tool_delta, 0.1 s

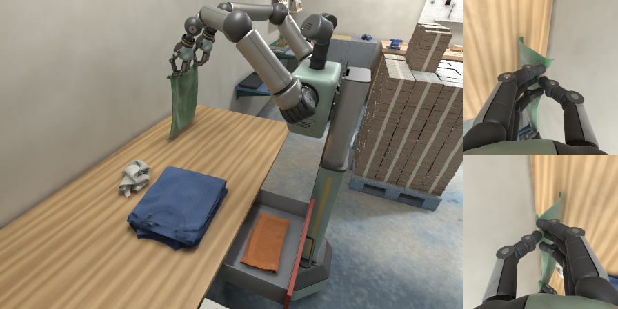R -176 389 1473, -41 89 18, 83 45 -33, 1, tips 0 -7 144, 23 2 144, 0 12 148, -23 3 144. L -254 390 1290, -41 89 18, -83 -45 34, 0, tips 0 5 143, 23 -1 144, 0 -13 148, -23 0 144. Base. Camera 1635, 2 55 83, 100 -3 0

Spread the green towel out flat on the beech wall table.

R499540517497500500499t500509496i500500500m500489497r500500501 L501459518503500500500t500492496i500500500m500512495r500500500 B500500500
